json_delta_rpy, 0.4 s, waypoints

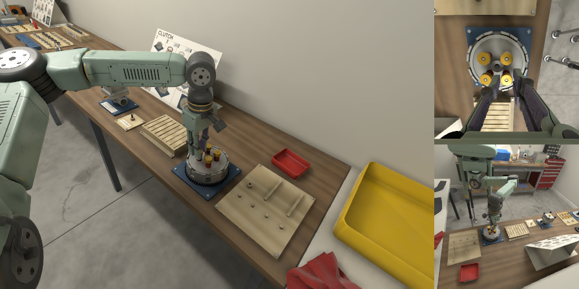R 670 131 104, 1 -1 -100, -99 -15 0, 25. Base. Camera 378 -246 547, 52 54 -66, 76 -64 8

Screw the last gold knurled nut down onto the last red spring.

{"arm": {"rotation": {"roll": -0.1, "pitch": 0.3, "yaw": 31.4}}, "base": {"forward": 0.1, "left": 0.0, "turn_left": 0.0}}
